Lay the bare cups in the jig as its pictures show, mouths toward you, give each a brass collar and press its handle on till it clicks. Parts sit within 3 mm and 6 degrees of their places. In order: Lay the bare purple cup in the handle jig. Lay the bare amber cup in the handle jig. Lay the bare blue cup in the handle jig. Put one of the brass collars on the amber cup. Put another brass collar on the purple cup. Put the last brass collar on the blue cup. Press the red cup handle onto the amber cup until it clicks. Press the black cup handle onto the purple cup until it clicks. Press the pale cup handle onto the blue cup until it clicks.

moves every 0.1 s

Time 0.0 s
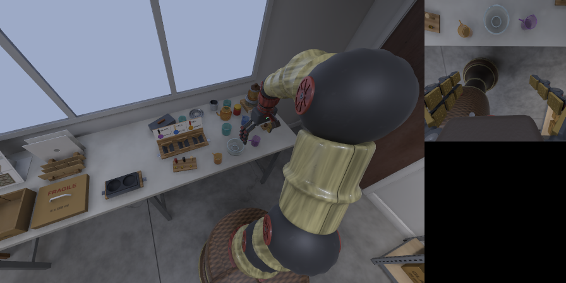C553 R553658379500600500592500540132e542532292

R500498499
B502497500
B509490500
B517481500
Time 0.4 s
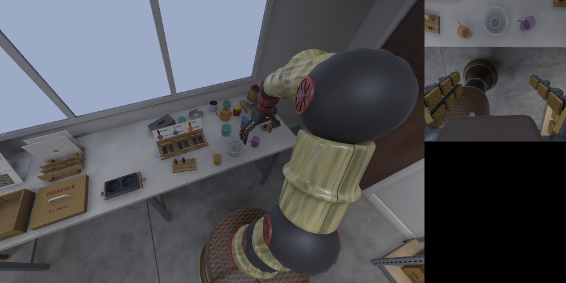C553 R554657380500600501592500540132e543532294

R502501503 B525472500
B531465500
B536460501
B538457501
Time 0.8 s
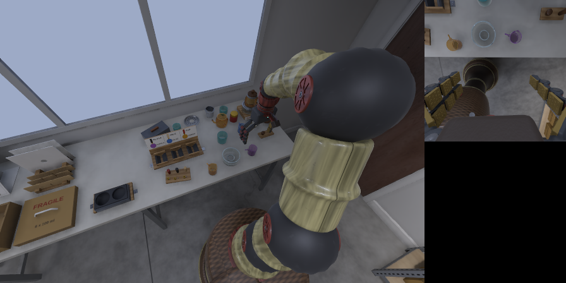C553 R553658380500600500592500540132e541533290

B538457500
B536459500
B532464500
B526471500
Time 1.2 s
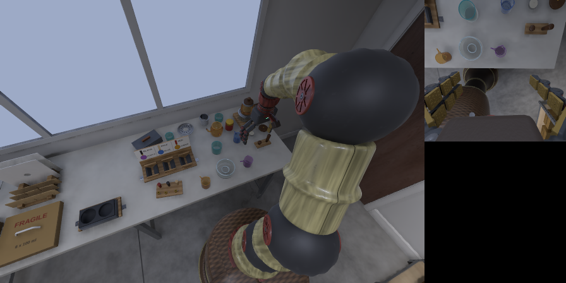C553 R553658379500600500592500540132e540532288

B518479500
B510488500
hold
hold
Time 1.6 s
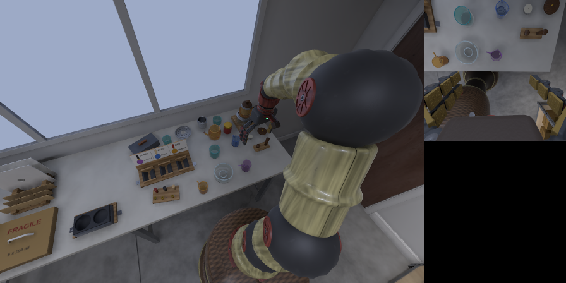C553 R553658378500600500592500540132e541532290

hold
hold
hold
hold
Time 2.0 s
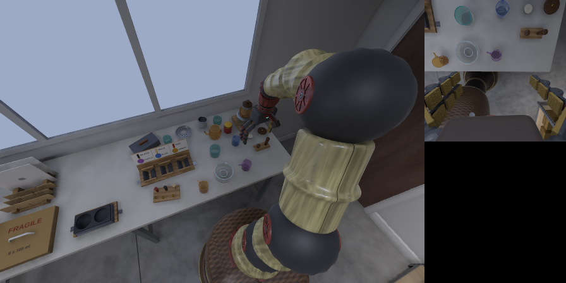C553 R553658379500600500592500540132e542533292

hold
hold
R499502498500498499496
R499507499499495498485
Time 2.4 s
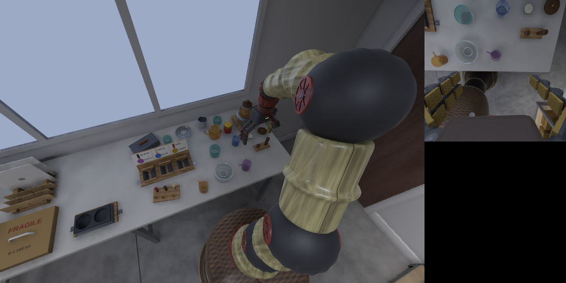C553 R553659380501600500591499542132e542533293

R498514500497491495500
R498520500496488493473
R498524499496486492500
R498524499496486492463
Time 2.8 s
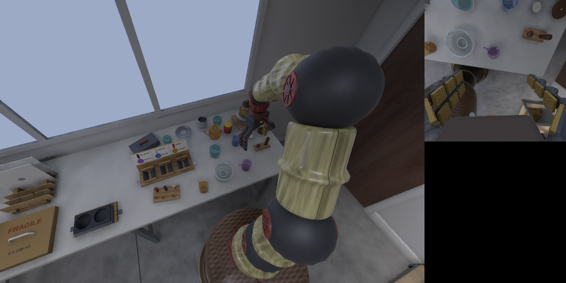C553 R553667380510599495583494556124e540535299

R498524498496486492500
R498524499496485492465
R498524499495485493500
R498524500495486493500
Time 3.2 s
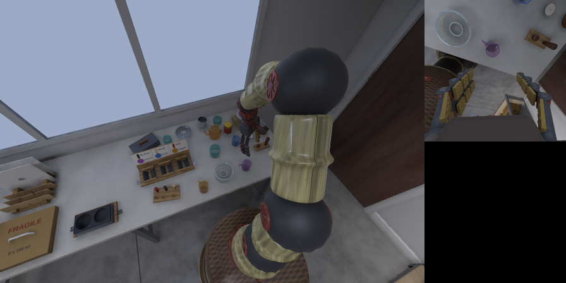C553 R552678380523597492568490573089e538540309

R497525500495486492500
R497525499495485492500
R498525499495485492500
R498524499495486492500
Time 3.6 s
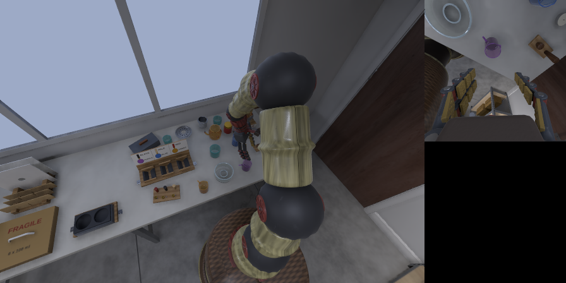C553 R551691380538592490547490588081e533546318

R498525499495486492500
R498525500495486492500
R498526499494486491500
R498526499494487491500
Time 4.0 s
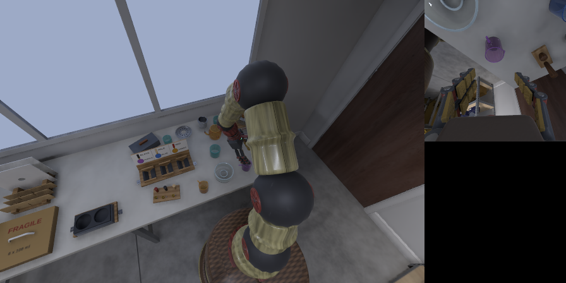C553 R550703380551586491527494596081e527555328

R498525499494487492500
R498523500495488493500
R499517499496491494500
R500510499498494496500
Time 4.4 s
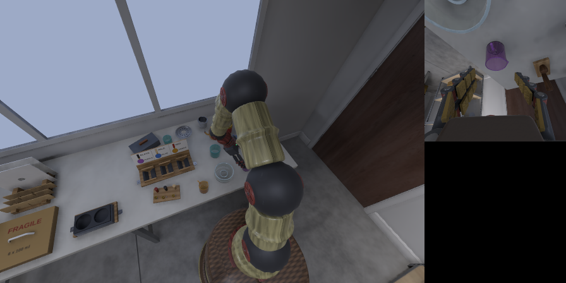C553 R550712380561579493511500599081e521565336

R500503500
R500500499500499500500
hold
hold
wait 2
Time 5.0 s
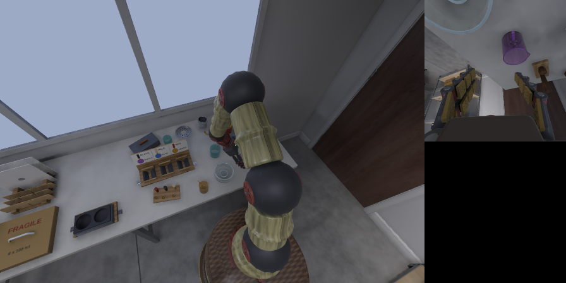C553 R549713381561579494510500600082e519566337

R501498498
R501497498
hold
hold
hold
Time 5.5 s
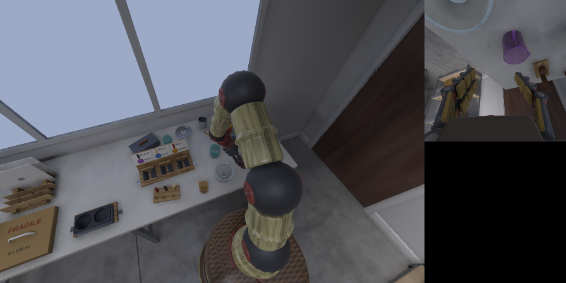C553 R549712380561579494510500600081e520565337

R498500504500499500495
R496502510500499500489
R493504517500498500500
R491507521500498500500
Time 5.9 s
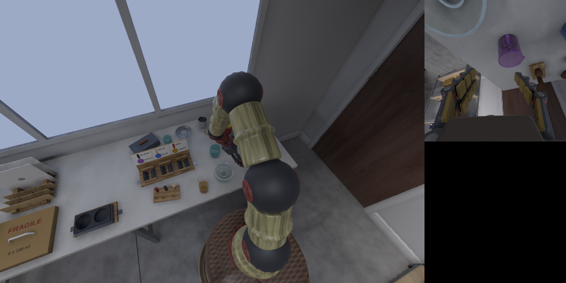C553 R548714385561579495508500600080e518568339

R492512519500498500500
R494517514500498500495
R497520507
R499522503501499500500
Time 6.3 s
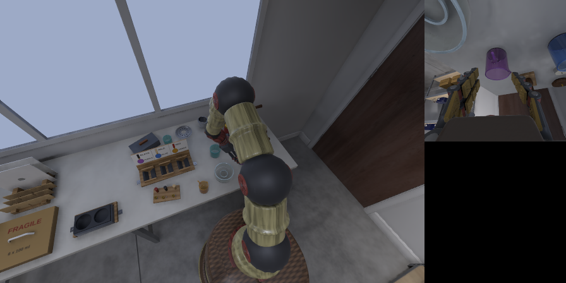C553 R545720391562579496506501600069e516575344

R500521500
R501520499
R501512499
R501506499
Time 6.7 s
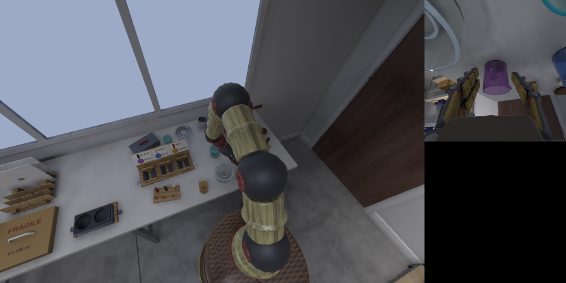C553 R545729392562578497505500600069e515582348

R500501499
hold
R500498499500500501479
hold
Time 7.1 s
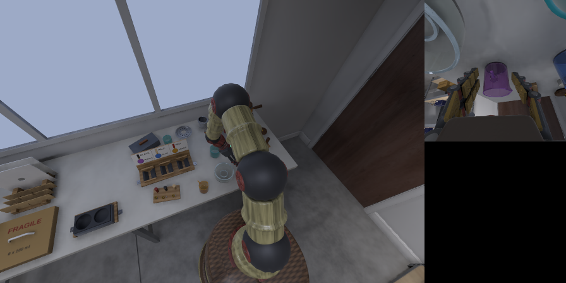C553 R545730391561579497505500600069e515582348

hold
hold
hold
hold
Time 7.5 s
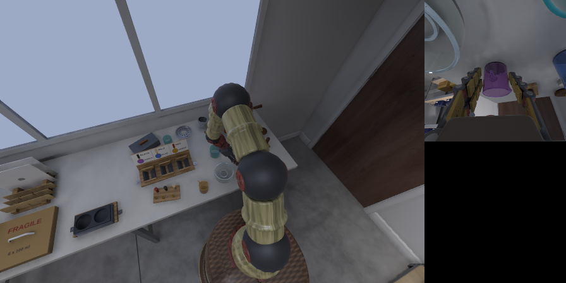C553 R545730392561579497505500600057e515582348

hold
hold
hold
hold
R501493499
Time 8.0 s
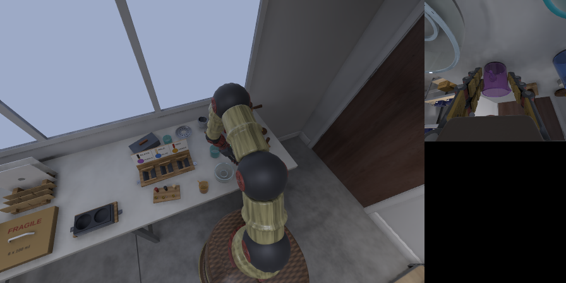C553 R545730392561579497505500600054e515582348

R500487499
R497477498501502502500
R493471497501504504500
R488467497501506507500
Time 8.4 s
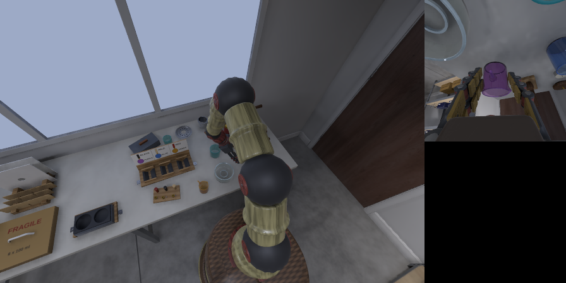C553 R542720391558582496509499600054e516574344

R485469495501508509500
R482471495502510510500
R478473495503512512500
R475476494503513513500
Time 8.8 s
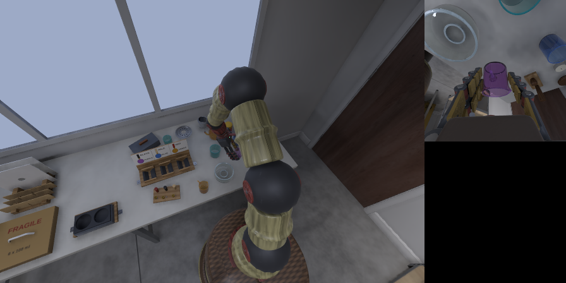C553 R535710389545589492521498598054e519563336

R473479493504513514500
R470483492505512514500
R467486492505512513500
R463490491506512513500
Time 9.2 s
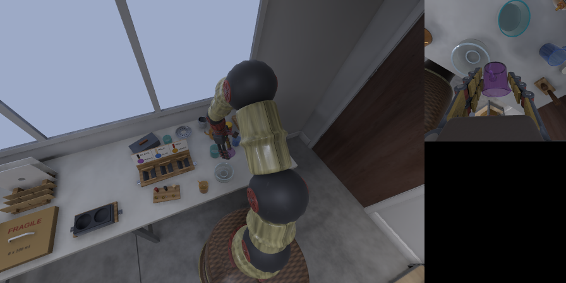C553 R523703387526596493539496592054e521555328

R461494491507512513500
R459496490507511513500
R457498489508511513500
R455499489509511513500
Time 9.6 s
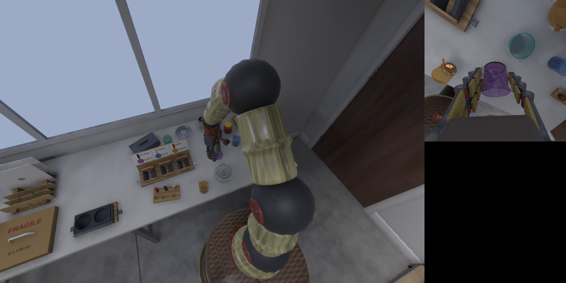C553 R505702383508600501555495584054e520550321

R454499489510510513500
R455498490511509512500
R455499489512509511500
R455499489512508511500
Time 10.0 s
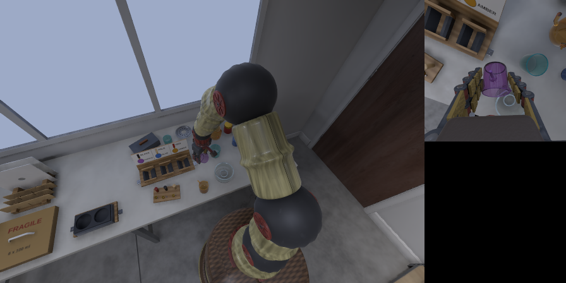C553 R483702379491598520568491573054e516548313

R456498489512508512500
R456498490511508514500
R456499489509508515500
R455498489508508516500
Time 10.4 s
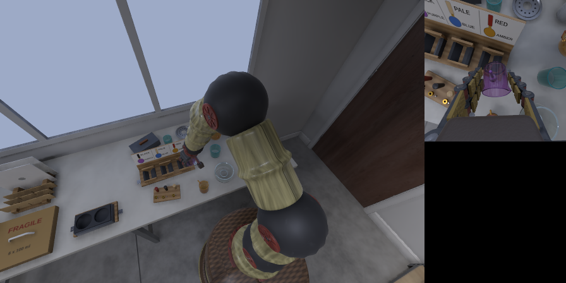C553 R467701376478591534577494564054e512548308

R452499487507508516500e480508496
R450501486507507515500e474512497
R450503487508507514500e469514499
R451507487508508512500
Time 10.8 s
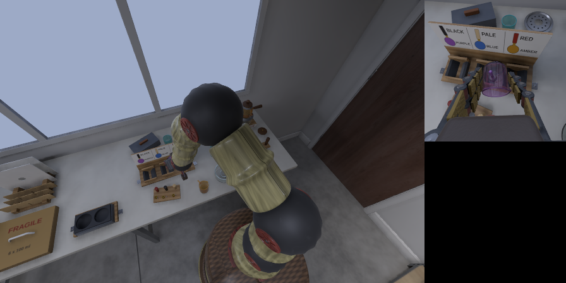C553 R444703371464579549585505553054e502552305

R450509488508508511500
R450512487508508510500
R451514488509508509500
R452516488509508507500
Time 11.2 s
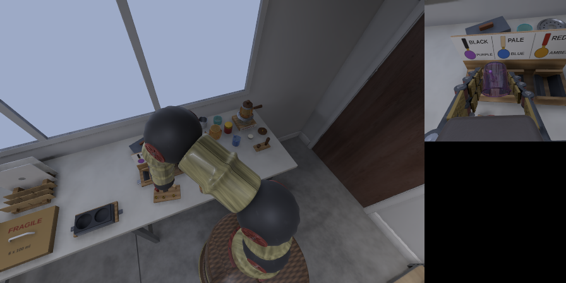C553 R423709366462568563590511543054e484563303

R456517488508508506500
R466512490506507505500
R479507493504504503500
R491502497502502502500
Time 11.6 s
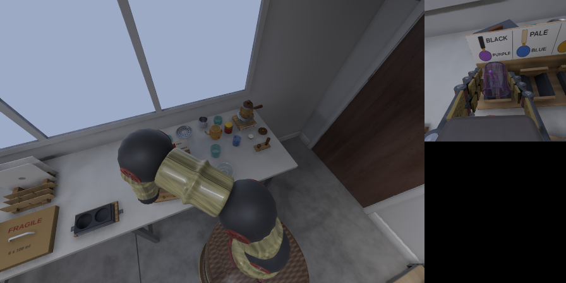C553 R411714363464561571593512536054e470573298

hold
hold
hold
hold
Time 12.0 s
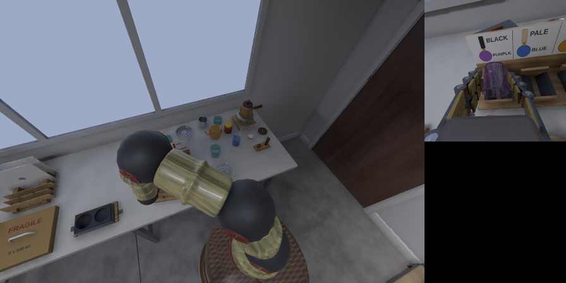C553 R410714363464560571593513535054e468574298

R499502500
R498505501
R498510502500499500500
R499513502
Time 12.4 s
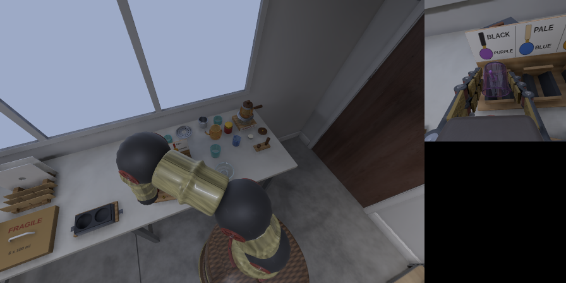C553 R409718364464561571592513536054e467577299

R501514501
R501513499500500501500
R502511499
R502508499
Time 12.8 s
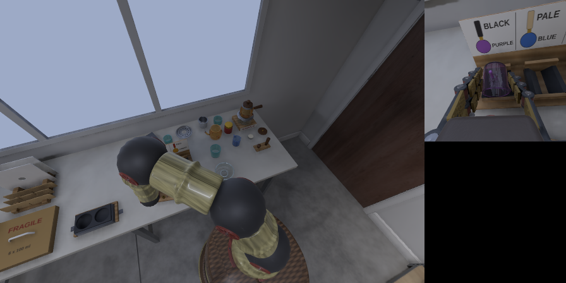C553 R409724364464560571592513536054e464582301

R501504500
R501502499
hold
hold
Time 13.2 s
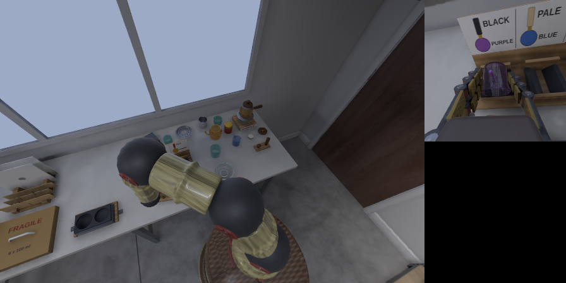C553 R409725364464560571592513536054e463584301

R501498500
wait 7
R501498499500500500511
hold
hold
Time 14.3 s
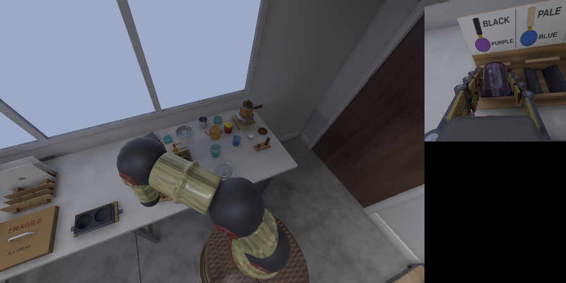C553 R409725364464560571592513536054e463584301

hold
R502498500
R502498500
R502497499
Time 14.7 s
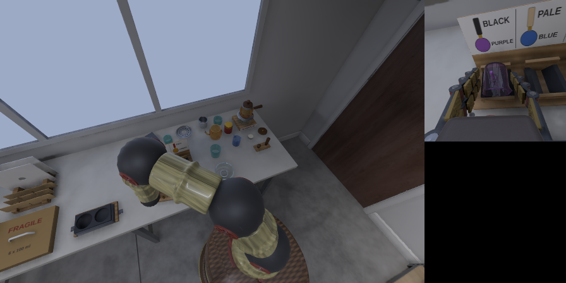C553 R409725364464560571592513536065e464584301

R502493497
R503487494
R506478491
R508471490498499501500
